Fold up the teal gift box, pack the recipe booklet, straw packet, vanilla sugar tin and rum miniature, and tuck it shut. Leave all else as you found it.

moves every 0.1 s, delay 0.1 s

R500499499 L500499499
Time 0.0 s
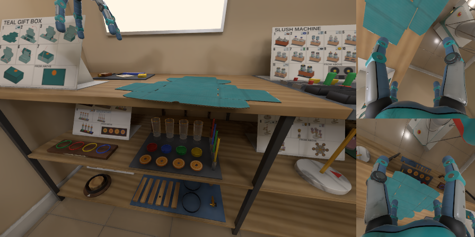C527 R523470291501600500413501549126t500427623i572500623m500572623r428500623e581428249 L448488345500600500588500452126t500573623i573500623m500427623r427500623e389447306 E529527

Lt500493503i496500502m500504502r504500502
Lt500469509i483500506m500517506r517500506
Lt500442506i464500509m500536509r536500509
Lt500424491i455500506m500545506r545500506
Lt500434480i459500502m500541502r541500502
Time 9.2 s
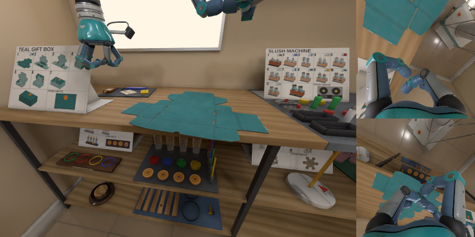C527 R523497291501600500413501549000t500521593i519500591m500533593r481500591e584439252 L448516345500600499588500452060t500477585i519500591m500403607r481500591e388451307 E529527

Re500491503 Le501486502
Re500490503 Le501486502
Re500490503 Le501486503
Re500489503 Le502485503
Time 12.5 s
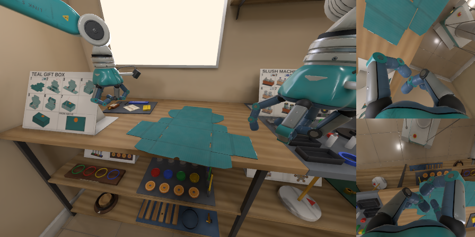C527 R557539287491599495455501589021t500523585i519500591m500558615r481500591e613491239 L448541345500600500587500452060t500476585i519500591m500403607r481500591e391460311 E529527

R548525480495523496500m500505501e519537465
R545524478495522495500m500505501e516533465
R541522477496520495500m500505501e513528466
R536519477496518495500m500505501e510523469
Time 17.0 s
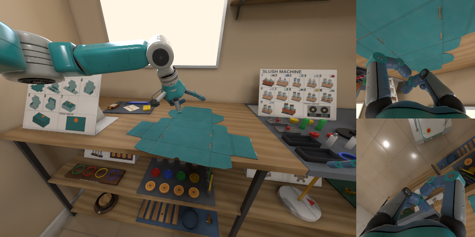C527 R588557270499599486508514599063t500523585i519500591m500600605r481500591e623512213 L502549356519593533403523489060t500476585i519500591m500403607r481500591e422506322 E529527

L475511491484488512500e509515495
L478509490485490511500e508513496
L480508489487491510500e508512496
L482506490488493509500e507510496
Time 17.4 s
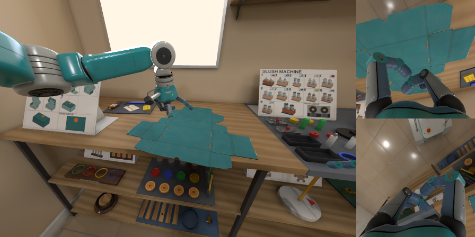C527 R588557270499599486508514599063t500523585i519500591m500600605r481500591e623512213 L492554351499599512405502470060t500477585i519500591m500403607r481500591e426512319 E529527

L485504491490495508500e506508497
L488503491491496506500e505507497
L491501492493497505500e504505498
L494500494495498503500e503504499
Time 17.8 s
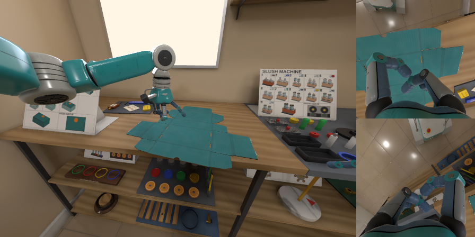C527 R588557270499599486508514599063t500523585i519500591m500600605r481500591e623512213 L486556347489599498407489465060t500477585i519500591m500403607r481500591e428515318 E529527

L496500497497499502500e502503499
hold
L499498499
hold
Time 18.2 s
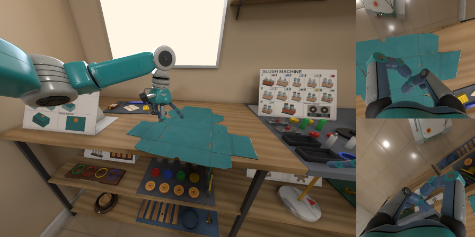C527 R588556270499599486508514599063t500523585i519500591m500600605r481500591e623512213 L485557347487599495408486464061t500477585i519500591m500403607r481500591e428515318 E529527

hold
hold
B507500507
B520500521
B533501537
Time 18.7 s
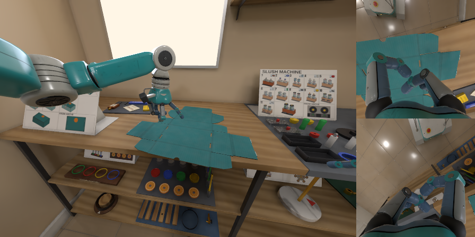C526 R588556270499599487508513599063t500523585i519500591m500600605r481500591e624513217 L485556347487599495408486464060t500477585i519500591m500403607r481500591e428516320 E529527

R500501504 B544502551
L499500501 B553504561
B558506561
B558507555
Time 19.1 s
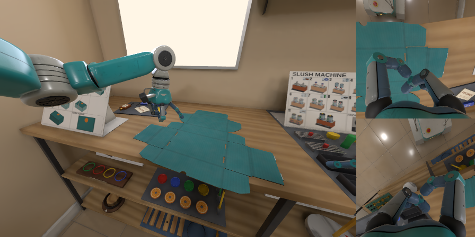C527 R588557270499599486508514599063t500523585i519500591m500600605r481500591e624513220 L485556347487599495408486464060t500476585i519500591m500403607r481500591e426515319 E529527

B554508546
B547509529
L500498498 B535510513
R500498497 L501497498 B521511499
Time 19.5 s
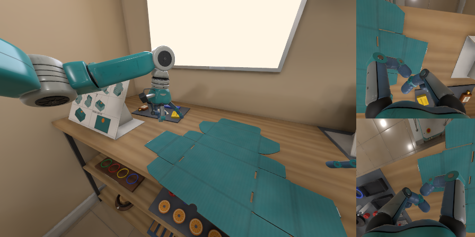C527 R588557270499599486508514599063t500523585i519500591m500600605r481500591e623512216 L485557347487599495408486464060t500476585i519500591m500403607r481500591e427515318 E529527

hold
hold
hold
hold
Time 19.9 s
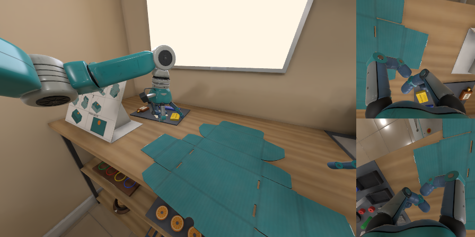C527 R588557270499599486508514599063t500523585i519500591m500600605r481500591e623513213 L485556347487599495408486464060t500477585i519500591m500403607r481500591e428515318 E529527

L499500501
hold
hold
hold
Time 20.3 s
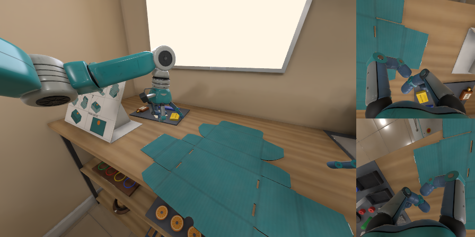C527 R588557270499599486508514599063t500523585i519500591m500600605r481500591e623512213 L485556347487599495408486464061t500477585i519500591m500403607r481500591e428515318 E529527

hold
hold
B500500500 E494505
E473524
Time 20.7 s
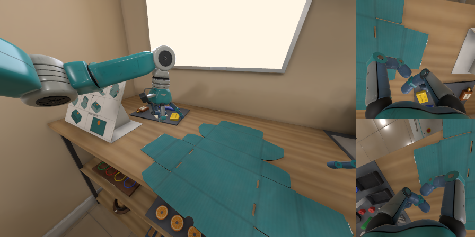C527 R588557270499599486508514599063t500523585i519500591m500600605r481500591e623512213 L485556347487599495408486464060t500477585i519500591m500403607r481500591e428515318 E529527

E443550
E418572
E412578
E429563
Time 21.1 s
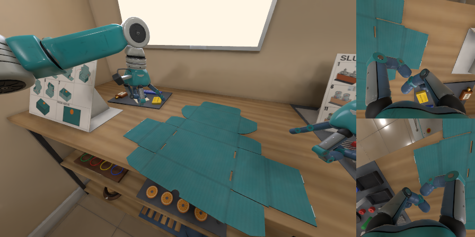C539 R575551290502599486484514598063t500523585i519500591m500600605r481500591e622507243 L456551340489599492419486443060t500476585i519500591m500403607r481500591e408510298 E515539

hold
hold
hold
hold
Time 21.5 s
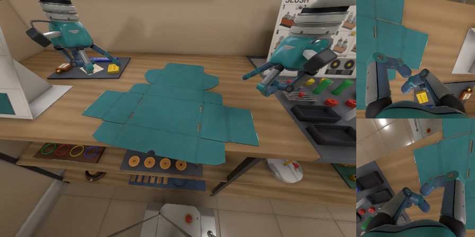C549 R561547304505599487466514593063t500523585i519500591m500600605r481500591e616503267 L435547330490599490432486428060t500476585i519500591m500403607r481500591e396506280 E504549

hold
hold
hold
R499516502e500498501 L498516502e496496500
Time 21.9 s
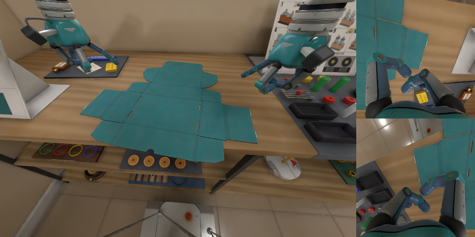C549 R561547304505599487465514593063t500523585i519500591m500600605r481500591e616503268 L435547330490599490432486428060t500477585i519500591m500403607r481500591e395506279 E504549

R498533505e497502501 L496534504e495494500
R498540506e493510499 L494541505e499501499
R498539505 L495540505e505509497
R499534504 L497536503
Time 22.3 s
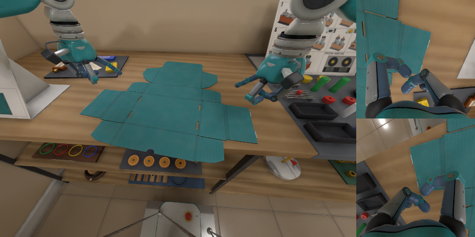C549 R560561306505599487465514593063t500523585i519500591m500600605r481500591e614506267 L433561332490599489432486428061t500477585i519500591m500403607r481500591e395506279 E504549

R499527502 L497530502
R499520500 L498522500
R499514499 L499515499
R500507499 L500507499
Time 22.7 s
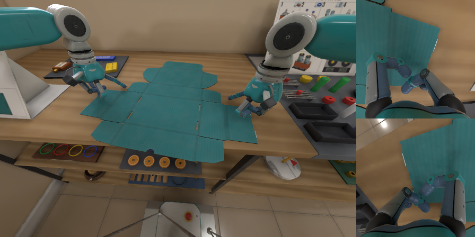C549 R559573307505599487465514593063t500523585i519500591m500600605r481500591e611510266 L432574333491599490432486428061t500477585i519500591m500403607r481500591e398510278 E504549

L500503498m500499499
Lm500498499
Rm500499501
R500499499 L501501498
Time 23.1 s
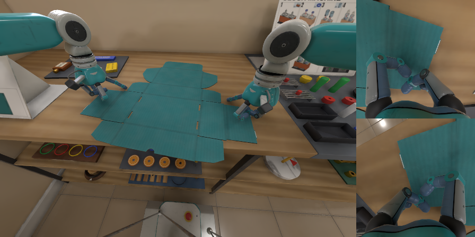C549 R559574307504599488465513593064t500523585i519500591m500601604r481500591e611510266 L432575333492599491432488428063t500476585i519500591m500400605r481500591e398510278 E504549

R501498495 L503499495m500503503
R502497490499500499500 L506498489
R502497487499499499500m500499500 L505498480499499501500m500503503
R501498485499497500500 L502499472499497501500m500503503
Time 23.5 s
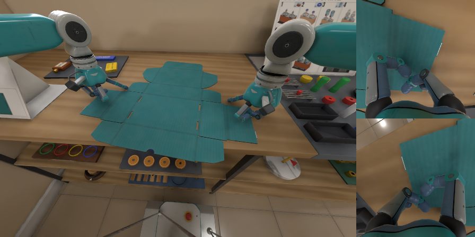C549 R560574305505599488465513593064t500523585i519500591m500600604r481500591e613511264 L433575330491599491432487428064t500476585i519500591m500399604r481500591e396511275 E504549

R501498484499496500500m500501499 L500499469499497501500m500504503
R502499485500497500500m500502498 L501499468499497501500
R502499485500497500500 L501499468499497500500m500504503
R502499485499496500500m500499500 L500500467499497501500m500504503
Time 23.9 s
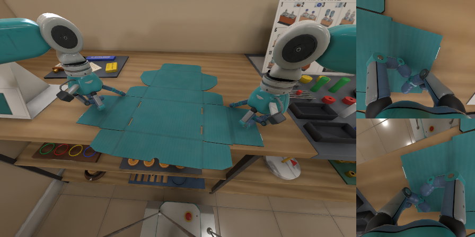C549 R561573298505599488461513591064t500523585i519500591m500601604r481500591e616511261 L434574317492599491436488424062t500477585i519500591m500402606r481500591e389514268 E504549

R502499486499496499500m500499501 L499501468498497501500
R501499486500497499500m500497503 L500501468498496501500m500501501
R501499485500497500500m500496503 L500501468498496501500m500501500
R502499485500497500500m500496503 L500501470498497501500m500499500
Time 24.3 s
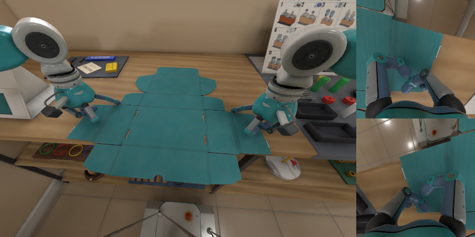C549 R561573292506599488456514589064t500523585i519500591m500600604r481500591e619511259 L434574304493599491440488421061t500477585i519500591m500402606r481500591e384516260 E504549

R502499491500498500500m500496503 L500500480m500499500
R500500497499499500500m500497502 L500500492
R500500499m500499500
Rm500502499 Lm500502502
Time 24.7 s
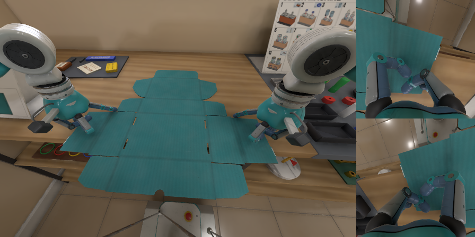C549 R562573290506599489454513588059t500523585i519500591m500596608r481500591e620511258 L434575298492599490442487420064t500477585i519500591m500399604r481500591e383516258 E504549

Rm500504497
Rm500504497 L500500499
R500500501e498497501 Le501496502
Rm500499500e497494501 Lm500503503e502493501
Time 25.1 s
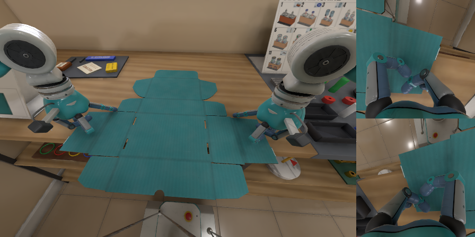C549 R562574289506599488454514588063t500523585i519500591m500600604r481500591e620511258 L434575298492599489442487420064t500476585i519500591m500399604r481500591e383516258 E504549

Rm500499501e496493499 Le504493499
R500500499m500497502e496493498 L500501499e504492498
Rm500496503e496491497 Le505490499
R500500499e495490497 Le506489499
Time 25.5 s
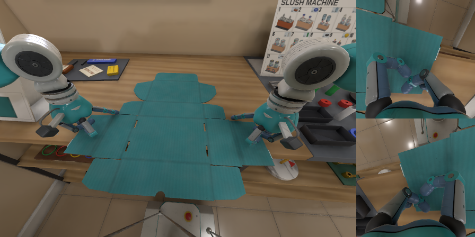C549 R562579290506599488454514588062t500523585i519500591m500599606r481500591e618513257 L434580298492599490442487420064t500476585i519500591m500399604r481500591e384517257 E504549

Rm500497503e494489497 Le506488498
Rm500499501e494488497 Le507488498
Rm500499500e493488498 Le508487499
Rm500499501e493488498 Le508487499
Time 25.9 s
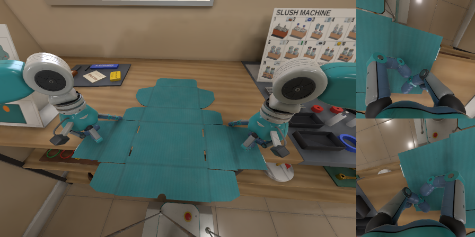C549 R562587290506599488454513588061t500523585i519500591m500598606r481500591e616516256 L434589298492599490442487420064t500477585i519500591m500399604r481500591e386520256 E504549

Re492488498 L500500500e508487499
Rm500501499e492488498 Le508487500
Re492488498 Le509487500
Re492488499 Le509488500
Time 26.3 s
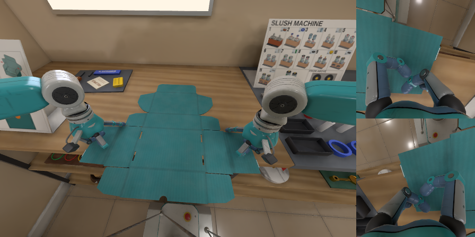C549 R562596290506599488454513588062t500523585i519500591m500598606r481500591e613519255 L434597298492599490441487420065t500477585i519500591m500399604r481500591e389523256 E504549

Re492489499 Le508489500
Re493491499 Le507491501
R501499499e494493500 L500499499e506493501
Re495495500 Le505495501
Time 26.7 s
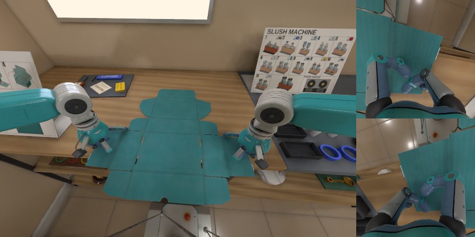C549 R562603290506599489454513588061t500523585i519500591m500598606r481500591e611522254 L434605298493599490441487420064t500477585i519500591m500399604r481500591e391525255 E504549

hold
hold
Rm500501500
hold
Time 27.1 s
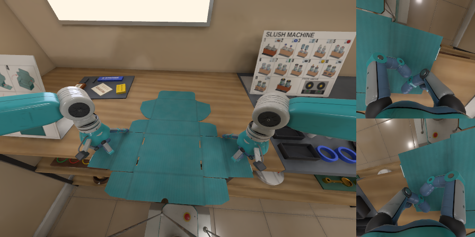C549 R562605289506599488454513588063t500523585i519500591m500600605r481500591e611523254 L434606298493599490442487420065t500477585i519500591m500399604r481500591e392526255 E504549

hold
Rm500497502
R499498501m500497502 L500498500
R500488506m500497503 L498489497500499501500
R502477512500499499500m500497502 L496479493500498500500
R505479515500493499500m500499500 L506481482501497499500m500503502
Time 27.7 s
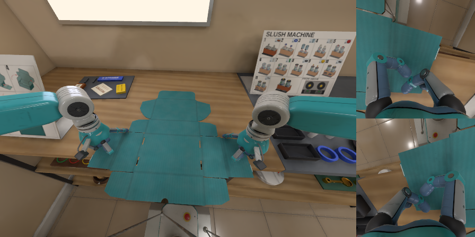C549 R562602291506599488454513587060t500523585i519500591m500597607r481500591e611521255 L434603297492599490442487419063t500477585i519500591m500401606r481500591e389525254 E504549

R509490514499487500500m500501499 L520489471502496499500m500501501
R512496514499484500500m500503498 L534497473503495499500
R513497514500483499500 L544501482503495498500m500499499
R511498515500482499500 L549503487502495498500
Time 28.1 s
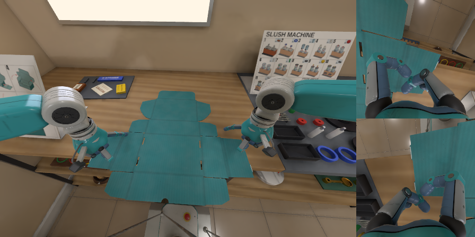C549 R566598298509599489437514577061t500523585i519500591m500598607r481500591e612517260 L444600287495600493447491415061t500476585i519500591m500402607r481500591e393530249 E504549

R510498516500482500500 L549503489502495499500
R510497517500483500500 L550503489503495499500
R510497517500483499500 L549503488503495498500
R508497517500483499500 L545506489504496498500
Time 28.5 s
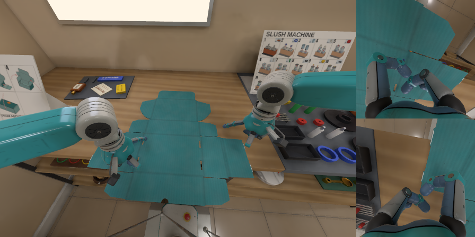C549 R571597305513599492419515557061t500523585i519500591m500598606r481500591e611513263 L466602282497600496454496411061t500476585i519500591m500402607r481500591e407537249 E504549

R507497517499483499500 L541509491505496498500
R506497519499483500500 L536513493505497497500
R505497519500483500500 L532515494506497497500
R505497519500483499500 L520515496507498498500
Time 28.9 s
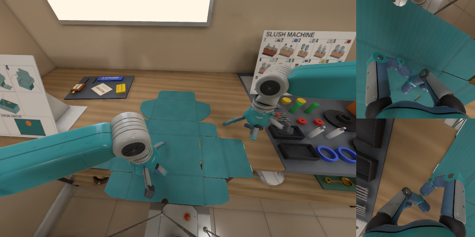C549 R574597313515599494407516534061t500523585i519500591m500598606r481500591e608511267 L484607279501600503459503409061t500477585i519500591m500402607r481500591e420542246 E504549

R504498519500483499500 L508512498507500499500
R499507517500486500500 L500509499507500499500
R496519513500490501500 L499508500507500499500
R497516507500495502500 L499508500507500500500
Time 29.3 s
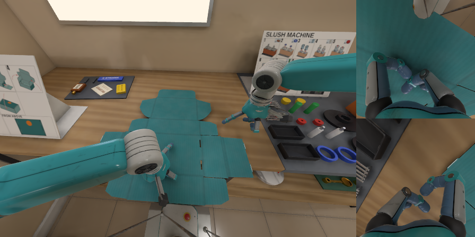C549 R575599321516599498402517512061t500523585i519500591m500598606r481500591e601512271 L488611279504599515460516410062t500477585i519500589m500402606r480500590e421543244 E504549

R498506502 L499508500506500500500
R492501501501500501500 L499507500504500501500
R483501502501500502500
R481499502501500505500
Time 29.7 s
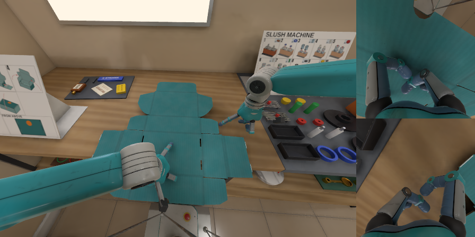C549 R571603323514599499402514510061t500523585i519500591m500598607r481500591e598513271 L488611279504597525461525412062t500477585i518500589m500402606r480500590e420544241 E504549

R485496501501500509500e504498498
R487494497501502512500e512498495
R485490493501505512500m500502498
R480485488501509508500m500503496
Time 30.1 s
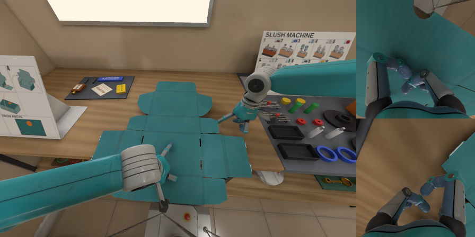C549 R566601322501600500401501513054t500523585i519500591m500591613r481500591e602513269 L488612279504597525461525411062t500476585i518500589m500401606r480500590e420544241 E504549

R477479484500512502500m500504496
R476478484499513498500
R473479486499513496500m500504496 L498506500497501501500
R476489491499510496500m500505496 L498504499492501502500
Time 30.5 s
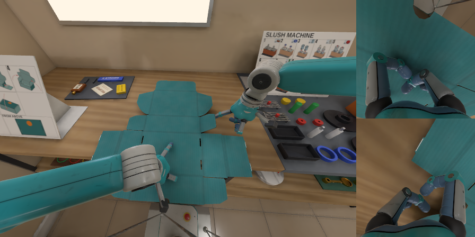C549 R556593316499600501405499530057t500523585i519500591m500594609r481500591e604512269 L488612279504597526461525411062t500476585i518500589m500401606r480500590e420544241 E504549

R484502496499506497500m500505496 L498501499486501504500
R489510499499504498500 L498499499482501505500e511495519
R490511499499503498500m500505496 L498497499481500505500m500502502
R483510497499505498500m500505496 L499496499481500506500
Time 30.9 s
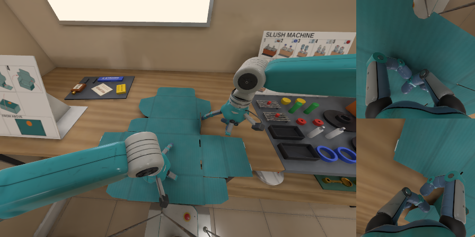C549 R549594314503600499408503540060t500523585i519500591m500597607r481500591e597515270 L487610278501600508460508408062t500477585i519500589m500401606r480500591e423542247 E504549

R475509495498509497500 L499494499482501506500m500504503
R473513493497512495500m500500499 L498497499486501505500m500504504
R475517493497512494500
R482516493498509496500m500501499 L498504498m500505504
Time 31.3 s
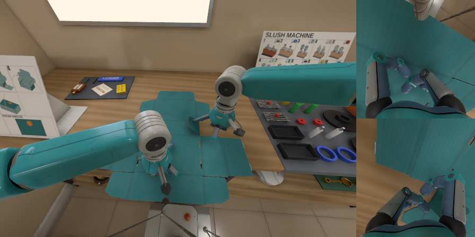C549 R539600312509599495415510552063t500523585i519500591m500600605r481500591e583519271 L488607278496600492461491408065t500477585i519500591m500399603r480500591e427541251 E504549

R491512495499505498500m500503497 Lm500505504
R497507497499502499500m500503497 Lm500505505
Rm500500499 Lm500505505
Rm500499501
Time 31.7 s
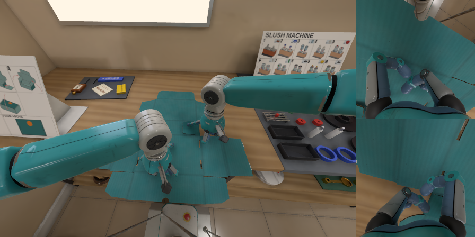C549 R535604310510599493420512558065t500523585i519500591m500601603r481500591e580520270 L488607279496600492461491408065t500477585i519500591m500399604r480500591e426541251 E504549

Rm500497503 Lm500505505
Rm500496503
Lm500505505
R500501499 L497503500
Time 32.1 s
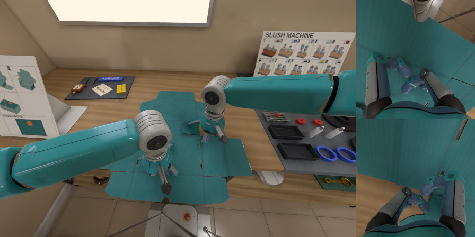C549 R535604310509599494420511559062t500523585i519500591m500599606r481500591e580520270 L488607278496600492461491408066t500476585i519500591m500398602r480500591e427541251 E504549

R506486497498501498500m500496503 L487491499495504502500
R515467495499503498500m500498502 L473475499496507501500m500506505
R524459491500504500500m500501499 L464472504498509501500m500505505
R530464482501505501500m500503498e549487494 L459480510499512501500m500501501
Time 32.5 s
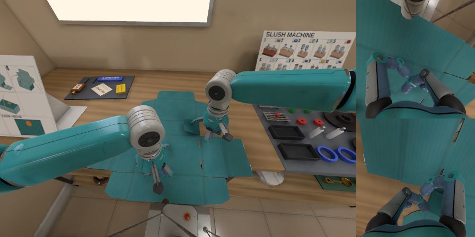C549 R539595308509599494422511561058t500523585i519500591m500595609r481500591e592517269 L480601278495599490455489411060t500476585i519500591m500403607r480500591e417539251 E504549

R523475474501509502500 L456488516498514501500m500499499
R508486469501512502500 L455493521498514501500
R489494464501515501500 L455495523499515501500
R474500459501517501500 L455495523500515501500m500499499
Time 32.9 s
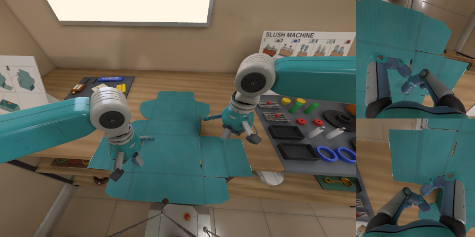C549 R546586297505600495431507572061t500523585i519500591m500598607r481500591e604518263 L461597286491599489438486423061t500477585i519500591m500403607r480500591e402532255 E504549

R465508462502517501500 L456496523500515501500
R461514470503517501500 L456496525499515501500
R458521479503515502500 L456496526499515501500
R457527486503513502500 L458496525499514501500
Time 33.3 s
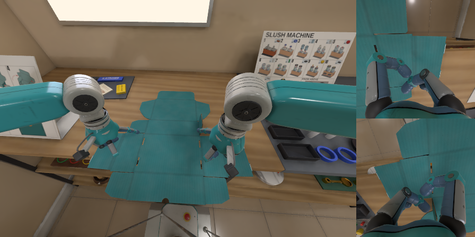C549 R530591283502600497452503588061t500523585i519500591m500598607r481500591e594528258 L441595297488599491422485439061t500477585i519500591m500402607r480500591e392524259 E504549

R457529489504512502500 L472496516500510500500
R457528491504511502500 L489497506
R461525493505509502500
R467522496506506502500
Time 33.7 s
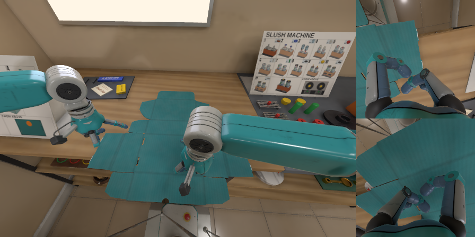C549 R511603279499600502468498595061t500523585i519500591m500598607r481500591e576535252 L432594303487599492416485449061t500477585i519500591m500402607r480500591e388520260 E504549

R479513498
hold
R500499500
hold
